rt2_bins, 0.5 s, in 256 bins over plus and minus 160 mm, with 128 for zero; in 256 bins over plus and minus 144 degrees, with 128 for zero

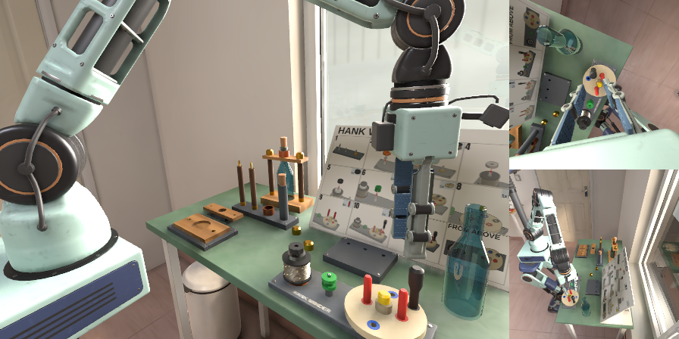R 341 -416 942, 1 0 -100, -86 -50 -1, 42. Base. Camera -71 -485 1157, 73 62 -27, 63 -77 -8

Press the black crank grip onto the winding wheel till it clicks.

0 123 140 151 128 128 128 27 128 128 128
